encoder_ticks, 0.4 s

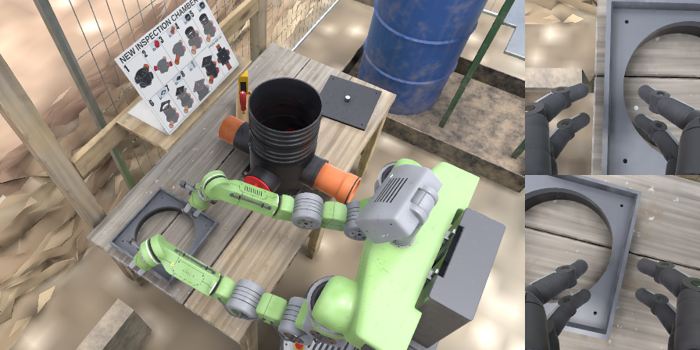R joints -23 24 57 31 21 -98 126, 704 24 137, 50 5 -86, 25 -96 9, 51, tips 19 -34 147, 18 34 146, -18 34 146, -18 -34 147. L joints 9 24 43 46 36 -102 114, 726 278 95, 47 0 -88, 0 -100 0, 52, tips 18 34 146, 18 -33 147, -18 -34 146, -18 34 147. Torso joints 467. Base. Camera 75 525 1474, 30 -47 -83, -84 -54 0
1788,2319,2695,2396,2290,928,3481,51,19,-34,147,18,34,146,-18,34,146,-18,-34,147,2145,2318,2539,2567,2454,884,3342,52,18,34,146,18,-33,147,-18,-34,146,-18,34,147,467,0,0,2048

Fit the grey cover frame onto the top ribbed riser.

1795,2403,2599,2329,2246,992,3613,52,19,-34,147,18,34,146,-18,34,146,-18,-34,147,2145,2317,2540,2567,2454,884,3342,52,18,34,146,18,-34,147,-18,-34,146,-18,34,147,467,0,0,2048
